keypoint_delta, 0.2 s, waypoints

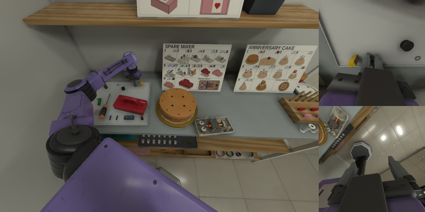R 424 250 13, 0 100 0, 86 0 -52, 94. L -176 609 621, 0 100 0, -98 0 20, 14. Base. Head 31 55. Camera 625, 0 82 57, 100 0 0

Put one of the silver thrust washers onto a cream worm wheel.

R500500500 L500491500514500497486500503 B500500500 E499500
